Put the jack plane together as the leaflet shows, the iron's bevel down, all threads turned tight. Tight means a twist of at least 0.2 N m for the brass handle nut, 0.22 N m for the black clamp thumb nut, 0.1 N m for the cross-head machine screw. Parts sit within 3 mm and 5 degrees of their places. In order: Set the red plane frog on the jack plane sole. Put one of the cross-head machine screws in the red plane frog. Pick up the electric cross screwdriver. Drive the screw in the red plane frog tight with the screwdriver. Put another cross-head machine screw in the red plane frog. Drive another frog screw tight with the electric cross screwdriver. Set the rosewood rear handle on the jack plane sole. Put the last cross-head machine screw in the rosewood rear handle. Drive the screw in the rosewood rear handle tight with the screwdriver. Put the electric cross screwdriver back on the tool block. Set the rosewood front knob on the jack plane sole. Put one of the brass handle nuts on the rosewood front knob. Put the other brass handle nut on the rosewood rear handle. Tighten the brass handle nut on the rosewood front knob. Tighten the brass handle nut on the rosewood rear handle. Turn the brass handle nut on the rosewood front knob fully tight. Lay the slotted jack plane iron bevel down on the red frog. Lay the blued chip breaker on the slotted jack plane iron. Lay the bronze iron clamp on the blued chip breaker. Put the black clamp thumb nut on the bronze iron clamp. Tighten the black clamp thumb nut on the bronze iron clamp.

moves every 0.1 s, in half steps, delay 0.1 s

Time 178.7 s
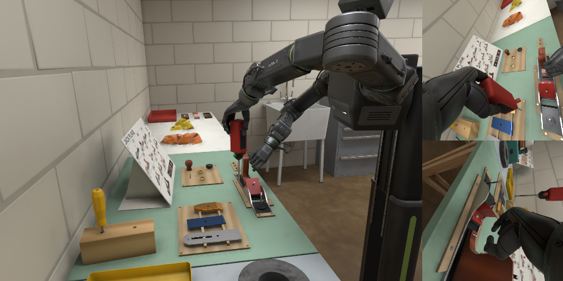C516 R540611520445581520465499406010t514523591i514556592m506537562r492534555l482533550e601566601 L521558474502600500573499432035t505485603i518439605m505436605r489438603l476442592e567497391

R530474516483522469500t500497500
R532472517481524465500i500501500
R532472520480526462500t500500499
R534472521480524462500
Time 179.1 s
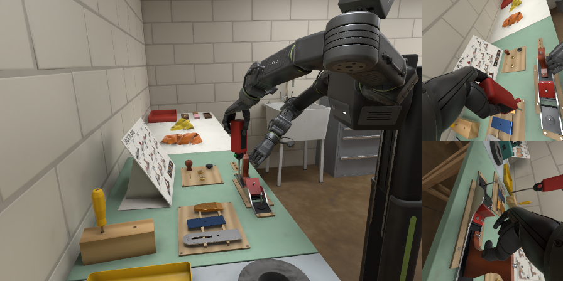C516 R545607522461590518454497411018t514518591i514561592m506537562r492534555l482533550e602562604 L521558474502600500573499432035t505485603i518439605m505436605r489438603l476442592e567497390

R531472522479524464500
R527474524478526465500 L504496505
R522476528477528467500 L505498518
R516482530476530469500 L508498537
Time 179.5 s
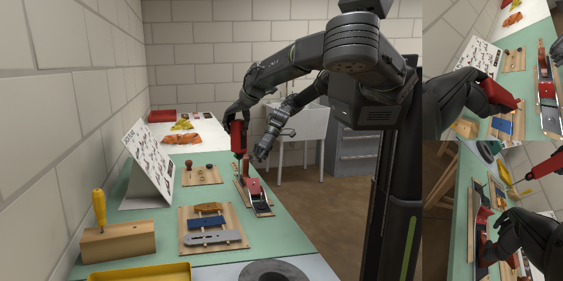C516 R551603525482598511442498419018t514518590i514561592m506537562r492534555l482533550e605558608 L521558474502600500573499432035t505485603i518439605m505436605r489438603l476442592e567497391

R511486534474530470500 L512500571
R504490537472530474500 L516500603
R500492542471532475500 L520502630e437478609
R498494542471532475500 L522502644502500501500e438480625
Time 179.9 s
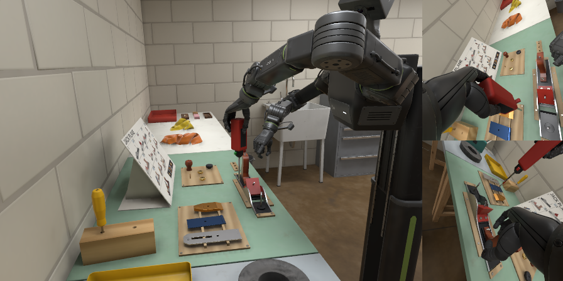C516 R552601530499600498429498430018t514518590i514561592m506537562r492534555l482533550e609553612 L522559485502600500573498432035t505485603i518439605m505436605r489438603l476442592e559495402

R498494542470532477500 L525504644e445486630
R499494540471532478500 L528510636e454496624
R499494536473530479500 L531520614e463508610
R501496530476526481500 L534534589e470516589
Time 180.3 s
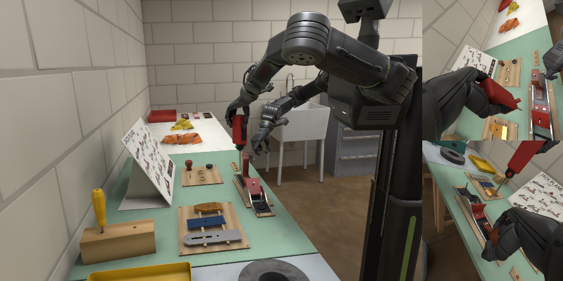C516 R552600536510598481417498444018t514518590i514561592m506537562r492534555l482533550e615548616 L525560507502600500573498432035t505485603i518439605m505436605r489438603l476442592e551493422

R500496522483520486500 L528544558e477526562
R500496514490514490500 L519552532e482532541
R501498506495508494500 L511552512e486534524
R502498501 L506548502e488532514
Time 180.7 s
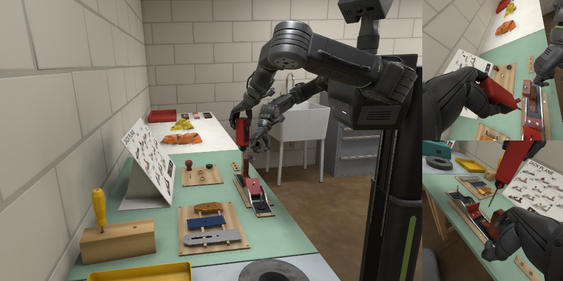C516 R552600540515594470411500453018t514518590i514561592m506537562r492534555l482533550e617545617 L529568518502600500573499432035t505485603i518439605m505436605r489438603l476442592e548497430

L504536498e492526509
L504526498e494518505
Le497508501
hold
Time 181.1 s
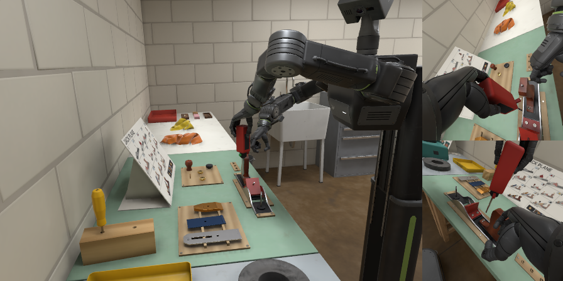C516 R552600540516594469411500454018t514518590i514561592m506537562r492534555l482533550e617545617 L529574518502600501573499432035t505485603i518439605m505436605r489438603l476442592e547501431

Lt510457481r501507499
hold
hold
hold
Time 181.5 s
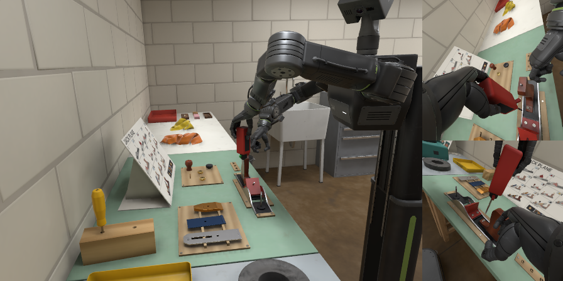C516 R552600540516594469411500454018t514518590i514561592m506537562r492534555l482533550e617545617 L530575518502600501573499432035t506485604i518439605m505437605r489438603l476442592e547501431

hold
hold
hold
R503498495
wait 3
